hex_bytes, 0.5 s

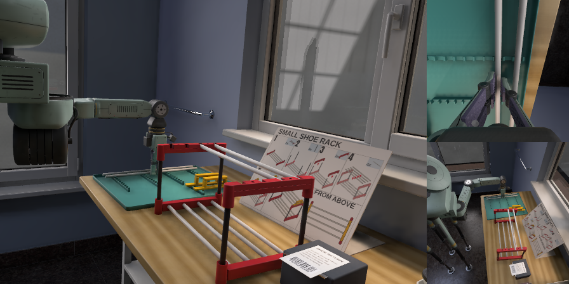R -207 371 1356, 0 100 0, -56 0 83, 10. Base. Camera 1200, 1 18 98, 100 -7 0

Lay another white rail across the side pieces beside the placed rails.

87C5564477FD7F8A4AFFF800800800
